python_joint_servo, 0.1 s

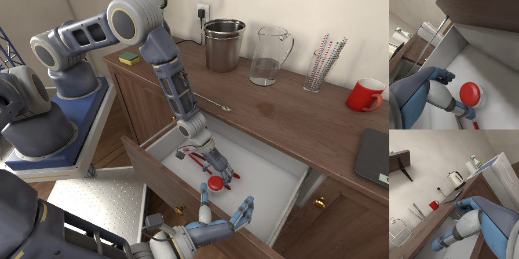R joints 65 64 21 102 92 71 -76, 679 -357 319, 42 91 0, 91 -42 0, 81, tips 13 -10 103, 18 89 104, 3 90 105, -11 90 102. L joints -28 65 1 97 -20 -19 9, 694 -172 101, 0 0 -100, -77 64 0, 79, tips 13 7 104, 18 -84 105, 3 -85 105, -10 -86 102. Torso joints 540. Camera 609 -558 719, 3 71 -70, 100 -7 -3
right.servo_j([1.132, 1.117, 0.362, 1.782, 1.597, 1.231, -1.323])
right.gripper.move(0.081)
right.move_thumb(0.013, -0.010, 0.103)
right.move_index(0.018, 0.089, 0.104)
right.move_middle(0.003, 0.090, 0.105)
right.move_ring(-0.011, 0.090, 0.102)
left.servo_j([-0.489, 1.137, 0.013, 1.687, -0.351, -0.339, 0.163])
left.gripper.move(0.079)
left.move_thumb(0.013, 0.007, 0.104)
left.move_index(0.018, -0.084, 0.105)
left.move_middle(0.003, -0.085, 0.105)
left.move_ring(-0.010, -0.086, 0.102)
torso.move(0.540)

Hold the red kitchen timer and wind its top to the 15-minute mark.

left.servo_j([-0.498, 1.202, 0.006, 1.640, -0.338, -0.358, 0.157])
left.gripper.move(0.071)
left.move_thumb(0.013, 0.002, 0.105)
left.move_index(0.018, -0.082, 0.106)
left.move_middle(0.003, -0.084, 0.105)
left.move_ring(-0.011, -0.084, 0.102)
